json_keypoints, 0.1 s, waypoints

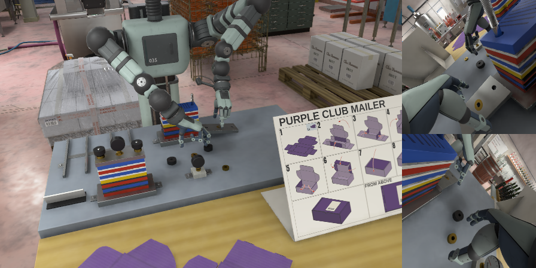R 566 14 54, 0 0 -100, 14 99 0, 68, tips 13 -1 104, 20 80 105, 5 80 105, -8 34 55. L 434 149 51, 0 -17 -99, -100 1 0, 54, tips 13 6 104, 13 -85 105, 5 -36 62, -8 -34 55. Base. Camera 1526 -210 648, -84 22 -49, 28 96 -4
{"right": {"points": [566.8, 14.4, 174.0, 560.4, -29.3, 54.0, 572.3, 58.1, 54.0], "thumb": [13.0, -1.0, 104.2], "index": [20.4, 79.7, 105.1], "middle": [5.2, 79.8, 105.1], "ring": [-8.1, 34.1, 55.0]}, "left": {"points": [434.1, 169.9, 169.6, 396.4, 149.8, 51.5, 470.8, 148.8, 51.3], "thumb": [13.0, 6.4, 104.4], "index": [12.9, -84.7, 105.3], "middle": [5.5, -36.4, 61.9], "ring": [-8.3, -33.7, 55.0]}, "base": [0.0, 0.0, 0.000]}

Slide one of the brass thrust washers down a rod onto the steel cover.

{"right": {"points": [566.5, 14.2, 173.9, 560.1, -29.8, 53.9, 572.5, 58.4, 53.9], "thumb": [13.0, -1.4, 104.2], "index": [20.4, 79.5, 105.2], "middle": [5.2, 79.6, 105.1], "ring": [-8.1, 34.0, 54.9]}, "left": {"points": [434.2, 175.5, 170.0, 396.2, 156.4, 51.7, 470.8, 155.1, 51.5], "thumb": [13.0, 7.0, 104.4], "index": [12.8, -85.3, 105.5], "middle": [5.5, -36.5, 62.0], "ring": [-8.8, -33.8, 54.8]}, "base": [-0.2, -0.4, 0.000]}
